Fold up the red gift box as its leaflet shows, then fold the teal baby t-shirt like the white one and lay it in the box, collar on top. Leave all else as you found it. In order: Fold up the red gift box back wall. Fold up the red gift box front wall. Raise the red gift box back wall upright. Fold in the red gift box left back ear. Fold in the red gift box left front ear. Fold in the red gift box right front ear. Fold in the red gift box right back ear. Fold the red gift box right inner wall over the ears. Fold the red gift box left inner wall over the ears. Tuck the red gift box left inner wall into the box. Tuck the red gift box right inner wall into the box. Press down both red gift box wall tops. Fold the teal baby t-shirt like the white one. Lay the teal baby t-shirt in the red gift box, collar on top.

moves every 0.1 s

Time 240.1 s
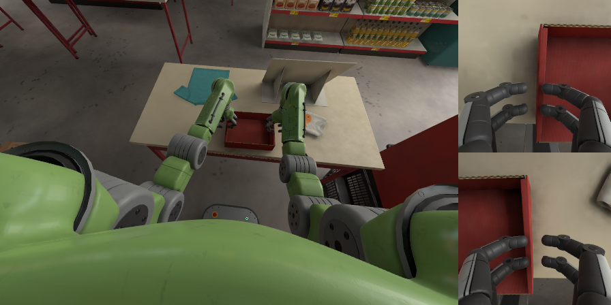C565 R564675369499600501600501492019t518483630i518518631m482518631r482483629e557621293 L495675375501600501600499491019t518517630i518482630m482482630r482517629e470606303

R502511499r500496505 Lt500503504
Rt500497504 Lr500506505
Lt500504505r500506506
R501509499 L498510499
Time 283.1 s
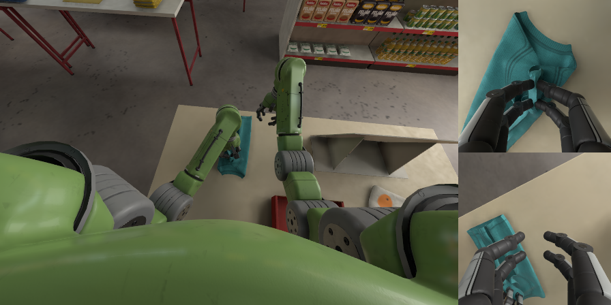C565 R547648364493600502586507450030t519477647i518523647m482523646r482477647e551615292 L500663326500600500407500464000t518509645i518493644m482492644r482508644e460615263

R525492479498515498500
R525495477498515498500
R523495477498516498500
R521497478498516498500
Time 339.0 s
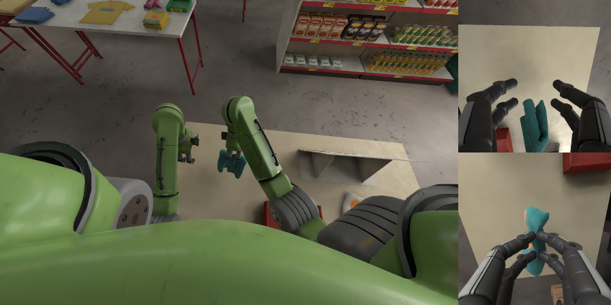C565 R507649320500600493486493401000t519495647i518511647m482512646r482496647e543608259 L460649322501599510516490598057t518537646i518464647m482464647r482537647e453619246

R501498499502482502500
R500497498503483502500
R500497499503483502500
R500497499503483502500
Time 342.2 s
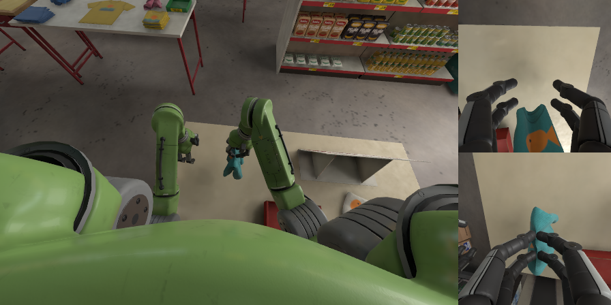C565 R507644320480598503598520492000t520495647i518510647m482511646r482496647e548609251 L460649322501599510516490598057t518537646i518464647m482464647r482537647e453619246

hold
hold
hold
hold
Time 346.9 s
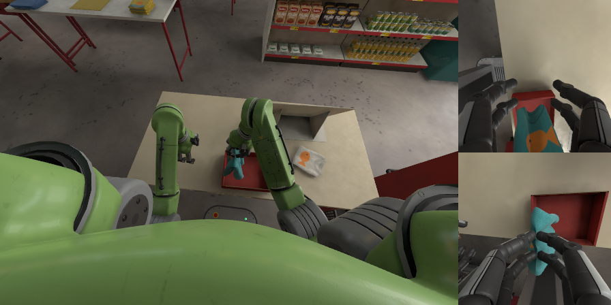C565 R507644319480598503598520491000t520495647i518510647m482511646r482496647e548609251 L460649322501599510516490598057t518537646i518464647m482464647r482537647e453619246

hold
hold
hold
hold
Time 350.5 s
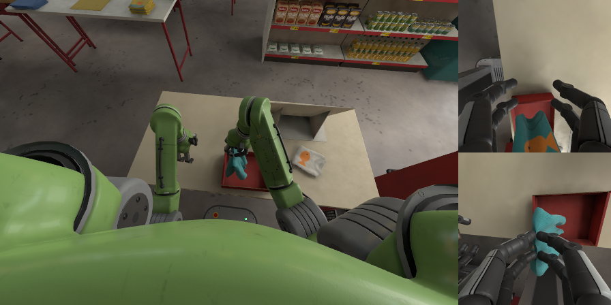C565 R505643320480598503598520491000t520495647i518510647m482511646r482496647e547609253 L457651323501599510516490598057t518537646i518464647m482464647r482537647e453622248

hold
hold
hold
R500499498
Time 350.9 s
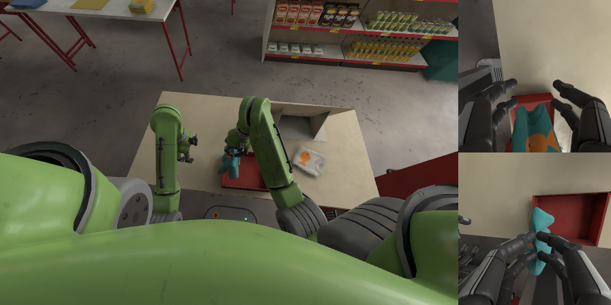C565 R506643320480598503598520491000t520495647i518510647m482511646r482496647e547609252 L458651323501599510516490598057t518537646i518464647m482464647r482537647e454622248

hold
hold
hold
hold
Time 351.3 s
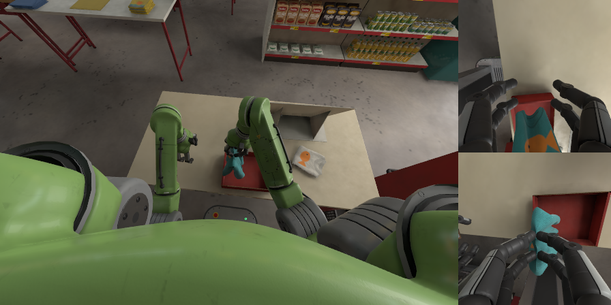C565 R505643320480598503598520491000t520495647i518510647m482511646r482496647e547609253 L457651323501599510516490598057t518537646i518464647m482464647r482537647e453622248

hold
hold
hold
hold
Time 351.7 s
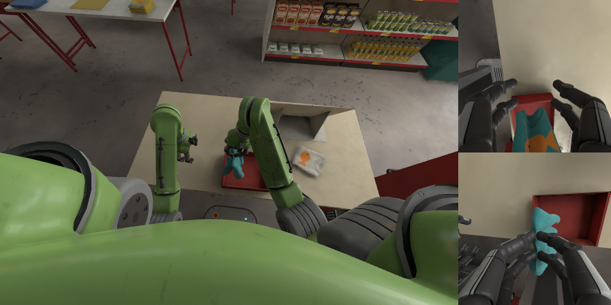C565 R505643320480598503598520491000t520495647i518510647m482511646r482496647e547609252 L458651323501599510516490598057t518537646i518464647m482464647r482537647e453622248

hold
hold
hold
hold
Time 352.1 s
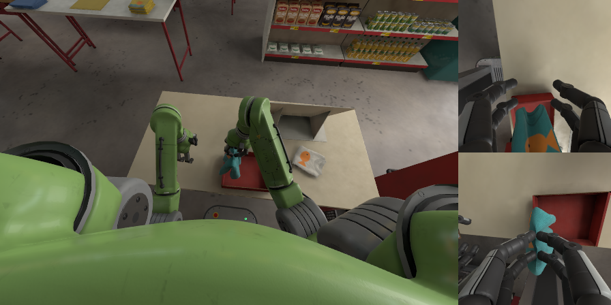C565 R505643320480598503598520491000t520495647i518510647m482511646r482496647e547609252 L458651323501599510516490598057t518537646i518464647m482464647r482537647e453622248

hold
hold
hold
hold
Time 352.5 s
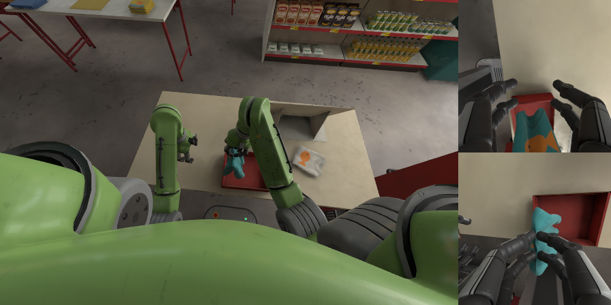C565 R505643320480598503598520491000t520495647i518510647m482511646r482496647e547609252 L457651323501599510516490598057t518537646i518464647m482464647r482537647e453622248

hold
hold
hold
hold
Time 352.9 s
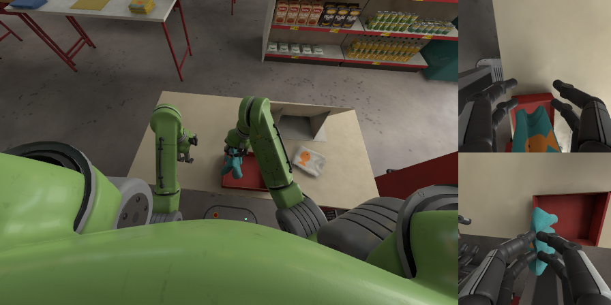C565 R505643320480598503598520491000t520495647i518510647m482511646r482496647e547609252 L458651323501599510516490598057t518537646i518464647m482464647r482537647e453622248

hold
hold
hold
hold
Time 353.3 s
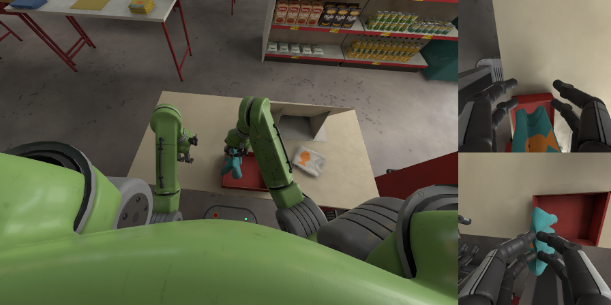C565 R505643320480598503598520491000t520495647i518510647m482511646r482496647e547609252 L458651323501599510516490598057t518537646i518464647m482464647r482537647e453622248

hold
hold
R499499499 L503510514e501502511
R498499499499500500500 L505521530e501505523
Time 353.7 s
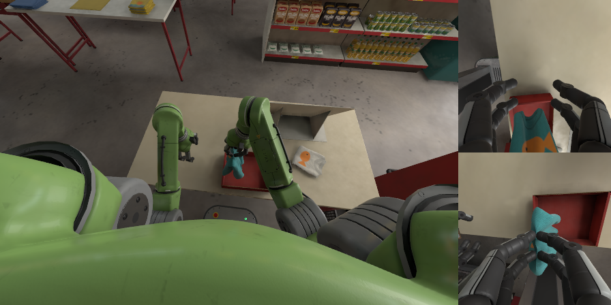C565 R505643320480598503598520491000t520495647i518510647m482511646r482496647e547609253 L458654327501600510515490598057t518537646i518464647m482464647r482537647e453623249

R495500500e497503505 L505528540e501504517
R493500501 L502528541
R491500501 L496528540
R488500501 L489527538
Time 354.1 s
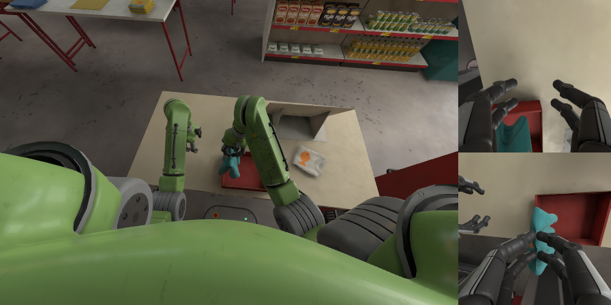C565 R502643320480598502598520491000t520495647i518510647m482511646r482496647e546610254 L458666343501600509516491598057t518537646i518464647m482464647r482537647e454624262

R484499501 L480524534
R482499501 L473521532
R479499502 L467518529
R477500502 L462516526
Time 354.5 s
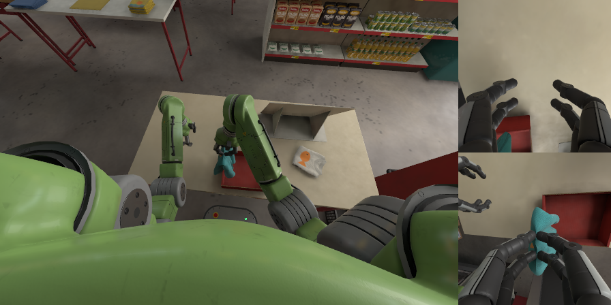C565 R494643321480598502598520491000t520495647i518510647m482511646r482496647e543610258 L446675356501600509516491598057t518537646i518464647m482464647r482537647e452627273

R476501503 L459514523
R476502503 L460512520
R476503502 L474507512
R477504501
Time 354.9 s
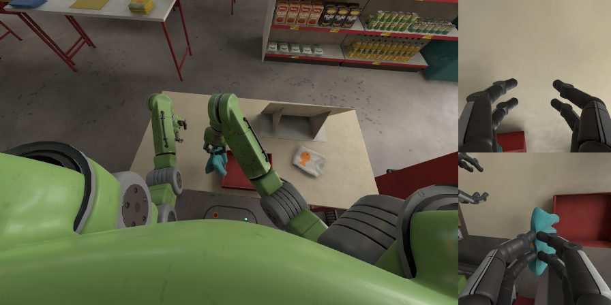C565 R484645323480598501598520491000t520495647i518510647m482511646r482496647e539611262 L434679362502600509516491598057t518537646i518464647m482464647r482537647e448627281

R480507500 L499499499
R483508500
R487510500
R489512500
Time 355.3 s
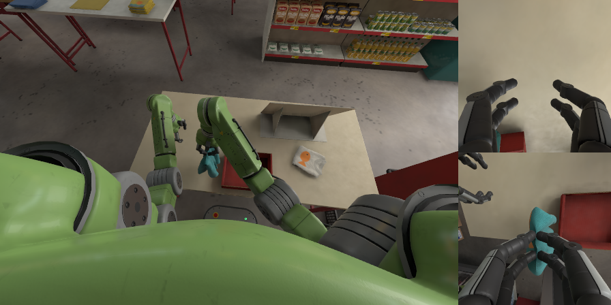C565 R477649323480598501598520491000t520495647i518510647m482511646r482496647e534613265 L433679363501599510516490598057t518537646i518464647m482464647r482537647e448627281

R493515500
R496516500
R500516499
R504516498501500501500
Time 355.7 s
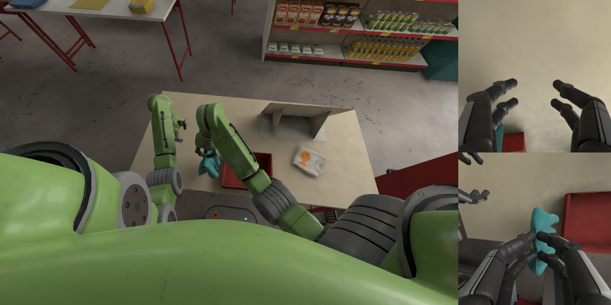C565 R475655323480598502598520491000t520495647i518510647m482511646r482496647e534616265 L434679362501599510515490598057t518537646i518464647m482464647r482537647e448627281

R508515498501500502500
R509512498
R507506498500500501500
hold
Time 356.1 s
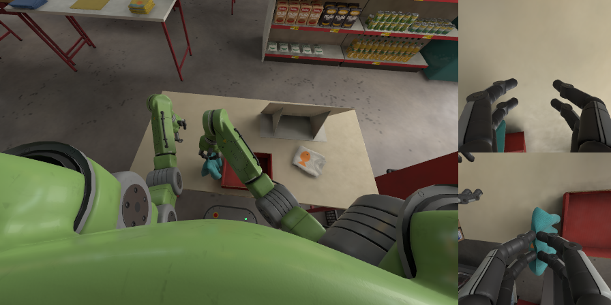C565 R478659323478598502597522491000t520495647i518510647m482511646r482496647e536619263 L433679363501599510516490598057t518537646i518464647m482464647r482537647e448627281

hold
hold
hold
hold
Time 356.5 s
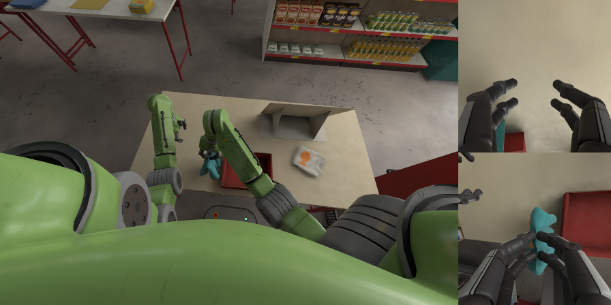C565 R478659323478598502597522491000t520495647i518510647m482511646r482496647e537619263 L433679363501599510515490598057t518537646i518464647m482464647r482537647e448627281

L502498498
hold
L502498499
hold
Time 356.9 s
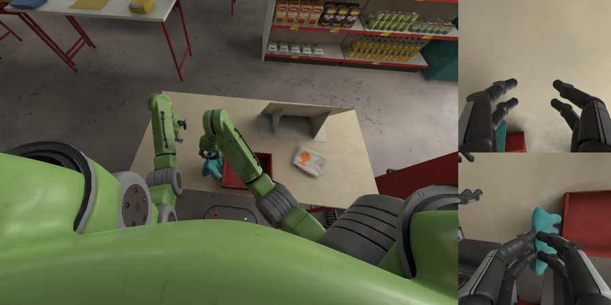C565 R478659323478598502597522491000t520495647i518510647m482511646r482496647e536619263 L434679362501599510515490598057t518537646i518464647m482464647r482537647e448627281

hold
hold
hold
hold
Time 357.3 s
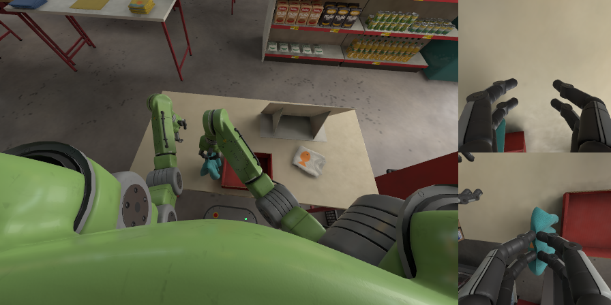C565 R478659323478598502597522491000t520495647i518510647m482511646r482496647e536619263 L434679362501599510516490598057t518537646i518464647m482464647r482537647e448627281

hold
hold
hold
hold
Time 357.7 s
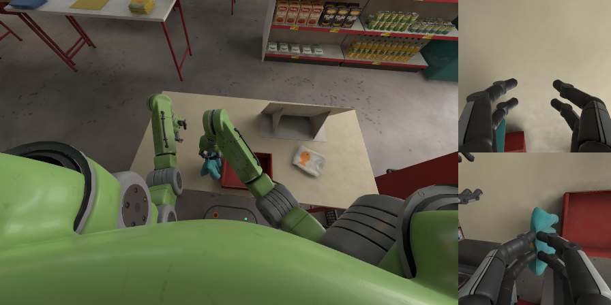C565 R478659323478598502597522491000t520495647i518510647m482511646r482496647e536619263 L434679362501599510515490598057t518537646i518464647m482464647r482537647e448627281

hold
hold
hold
hold
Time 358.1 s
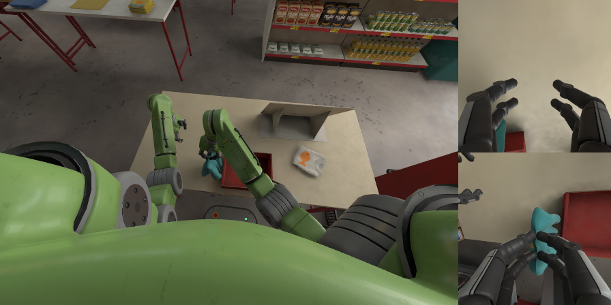C565 R478659323478598502597522491000t520495647i518510647m482511646r482496647e536619263 L434679362501599510515490598057t518537646i518464647m482464647r482537647e448627281

hold
hold
hold
hold
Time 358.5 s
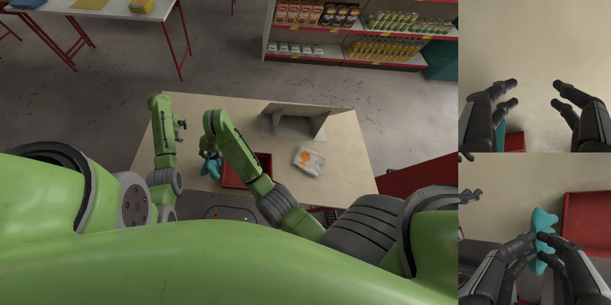C565 R478659323478598502597522491000t520495647i518510647m482511646r482496647e536619263 L434679362501599510515490598057t518537646i518464647m482464647r482537647e448627281

hold
hold
hold
hold
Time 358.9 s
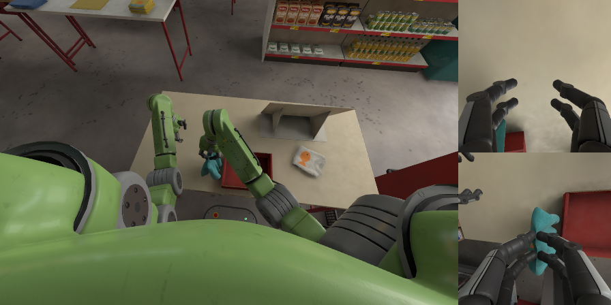C565 R478659323478598502597522491000t520495647i518510647m482511646r482496647e536619263 L434679362501599510515490598057t518537646i518464647m482464647r482537647e448627281

hold
hold
R510504498500500501500
R519509498500500503500
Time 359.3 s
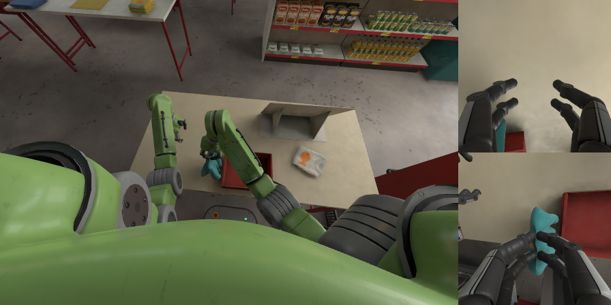C565 R480661323478597502597522491000t520495647i518510647m482511646r482496647e537619262 L434679362501599510515490598057t518537646i518464647m482464647r482537647e449627281

R524511497500500503500
R525508497501500503500
R525506497501500502500
R525505497500500502500
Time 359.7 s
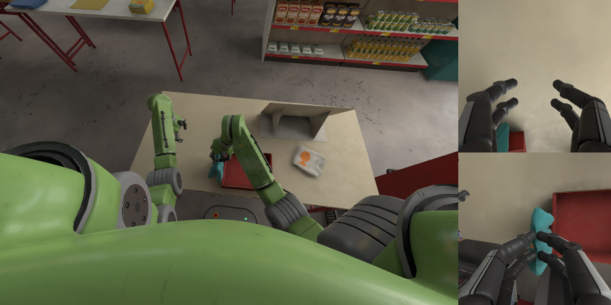C565 R490664322474596503596526491000t520495647i518510647m482511646r482496647e543622257 L434679362501599510516490598057t518537646i518464647m482464647r482537647e448627281

R525506497500499502500
R524507497500499503500
R524509497500500502500
R524510497500500502500
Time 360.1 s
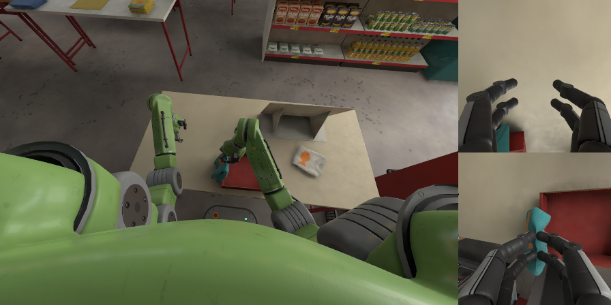C565 R499667322470595502595530492000t520495647i518510647m482511646r482496647e548624252 L434679363501599510515490598057t518537646i518464647m482464647r482537647e448627281

R523510497501500502500
R523511497501500502500
R522512497
R522513497
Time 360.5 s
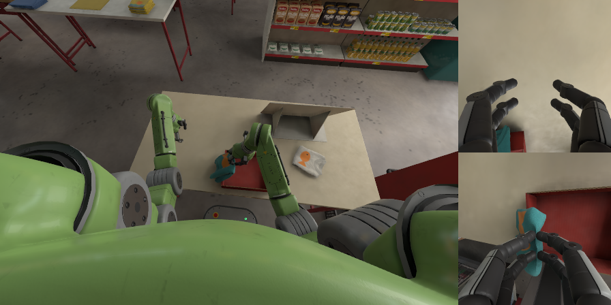C565 R508672321468595503594532492000t520495647i518510647m482511646r482496647e550626247 L434679363501599510515490598057t518537646i518464647m482464647r482537647e448627281

R521513498
R521514498
R520515498
R520516497
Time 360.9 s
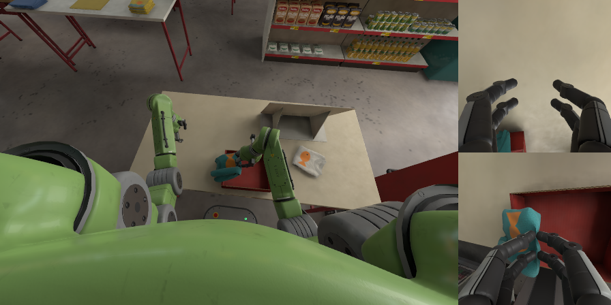C565 R517678321468595503594532492000t520495647i518510647m482511646r482496647e552627244 L434679363501599510515490598057t518537646i518464647m482464647r482537647e448627281

R519516497500500499500
R519516497500500497500
R518515498500500496500
R517515497500500496500
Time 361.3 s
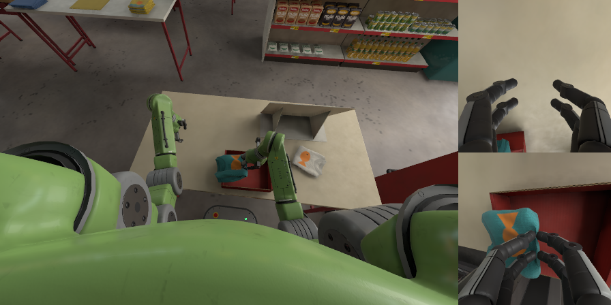C565 R524685320471596503595529492000t520495647i518510647m482511646r482496647e552628242 L434679363501599510515490598057t518537646i518464647m482464647r482537647e448627281

R511510498
R505504498
R501500499500500499500
R500499499
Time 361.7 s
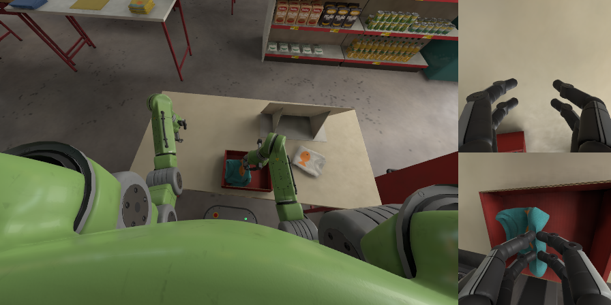C565 R526687320473596502596527492000t520495647i518510647m482511646r482496647e552628241 L434679363501599510516490598057t518537646i518464647m482464647r482537647e448627281

hold
hold
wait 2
R506502499500500497500
R513505499499500493500
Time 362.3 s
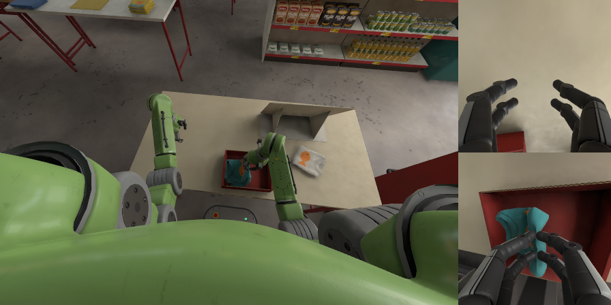C565 R527687320474597502596526492000t520495647i518510647m482511646r482496647e552628241 L434679363501599510515490598057t518537646i518464647m482464647r482537647e448627281

R516507499499500490500
R515507500499500490500
R514508499499500489500
R513508499499500489500
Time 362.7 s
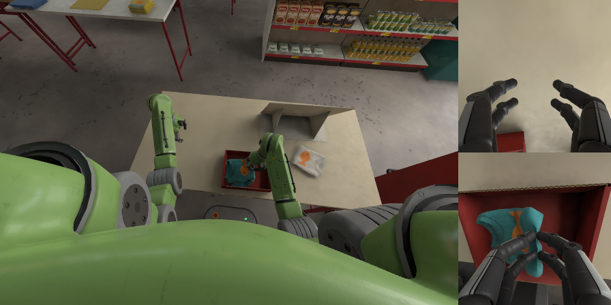C565 R533690320488599501599512491000t520495647i518510647m482511646r482496647e552628243 L434679363501599510515490598057t518537646i518464647m482464647r482537647e448627281

R512509499499500488500
R512509500499500488500
R511510500500500488500
R510511499500500489500
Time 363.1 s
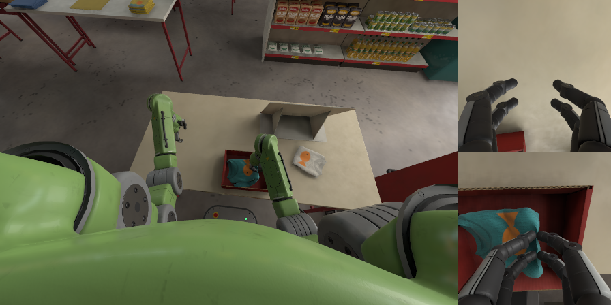C565 R539694320504600499599495491000t520495647i518510647m482511646r482496647e551628245 L434679363501599510515490598057t518537646i518464647m482464647r482537647e448627281

R509513499499500489500
R508514499499500489500
R507516499499500490500
R506515499500500492500
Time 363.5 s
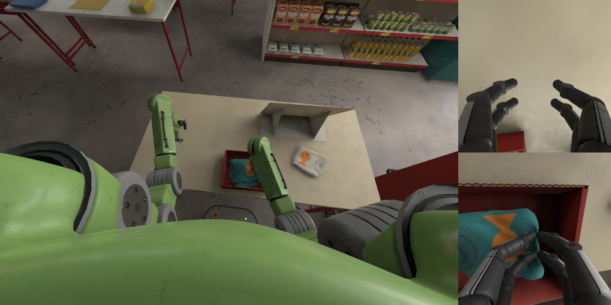C565 R542700320519598498598480491000t520495647i518511647m482511646r482496647e551629247 L434679363501599510515490598057t518537646i518464647m482464647r482537647e448627281

R504509499500500495500
R502503499
hold
hold
hold
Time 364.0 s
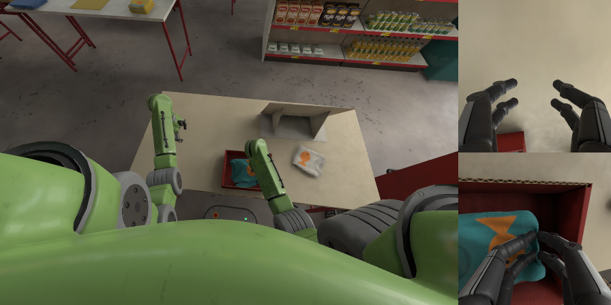C565 R544703320524597498597476491000t520496647i518511647m482511646r482496647e550630248 L434679363501599510515490598057t518537646i518464647m482464647r482537647e448627281

hold
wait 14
R500502499
R499505499
R499506499
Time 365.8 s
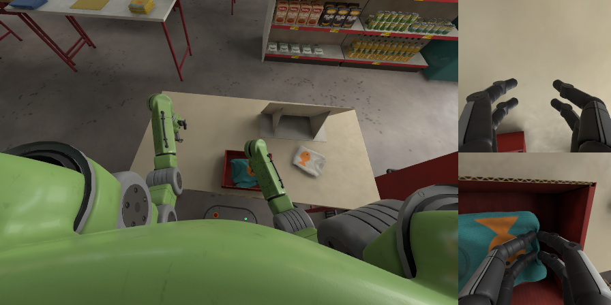C565 R543704320524597498597476491000t520496647i518511647m482511646r482496647e550630248 L434679363501599510516490598057t518537646i518464647m482464647r482537647e448627281

R499505499
R500503499
hold
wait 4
R499500499t498518490i500473485r500524485
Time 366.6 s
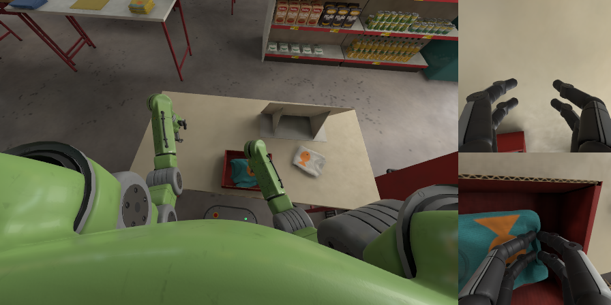C565 R543705320524597498597476491000t520496647i518511647m482511646r482496647e550631248 L434679363501599510515490598057t518537646i518464647m482464647r482537647e448627281

R498500499t498510494i500481491m500484493r500515491
R498500499t498497498i500495496m500496498r500499497
R498499499t499489500i500505499m500504501r500489500
R499498499t499489500i500507500m500506501r500488500
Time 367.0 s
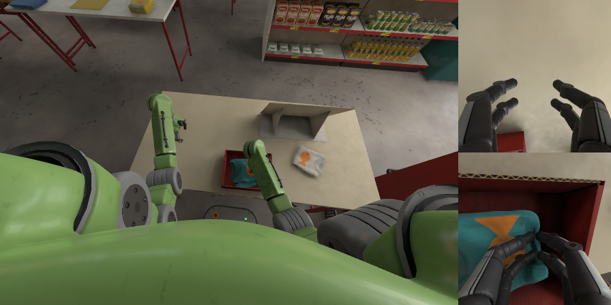C565 R542705320524597498597476491002t519492646i518509645m482511645r482493646e550631249 L434679363501599510515490598057t518537646i518464647m482464647r482537647e448627281

R500497500t500490501i500508501m500507502r500489501
R500496499t500493501i500504501m500503501r500495501
R499495499i500501500m500501500r500499500
R499496499
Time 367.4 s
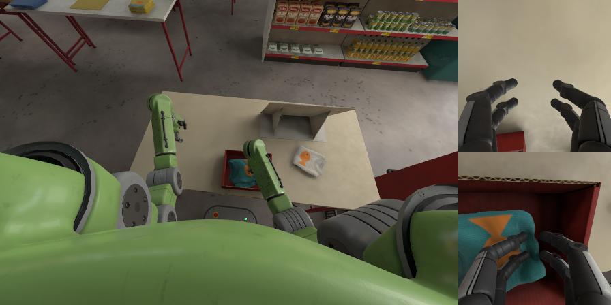C565 R542704320524597498597476491019t519481647i518516647m482516647r482484647e550630248 L434679363501599510515490598057t518537646i518464647m482464647r482537647e448627281

Rt500501500
Rt500504499i500496499m500495499r500504499
Rt500507498i500491497m500490497r500510497
Rt500510496i500486494m500485494r500514494
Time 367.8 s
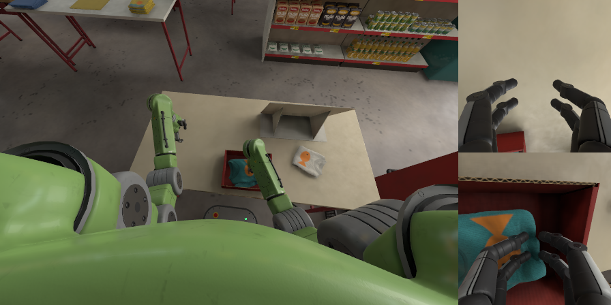C565 R542703320524597498597476491012t519485646i518513645m482512646r482487646e550630249 L434679363501599510515490598057t518537646i518464647m482464647r482537647e448627281

Rt500507498i500490497m500490497r500510497
Rt500502500i500497500m500497500r500503500
Ri500502502m500500501r500500501
Rt500494503i500511504m500510503r500491503
